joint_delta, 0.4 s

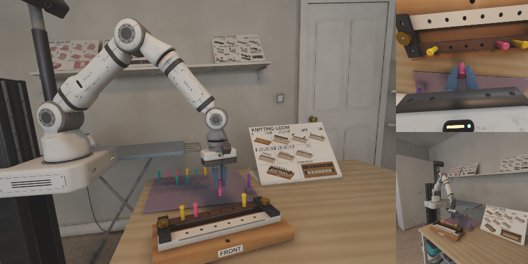R joints 11 49 94 0 37 66, 629 -115 134, 0 0 -100, -98 -22 0, 14. Torso joints 604. Base. Camera 550 -695 406, 2 99 -15, 100 -3 -6

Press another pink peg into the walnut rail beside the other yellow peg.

R522553406498538480486
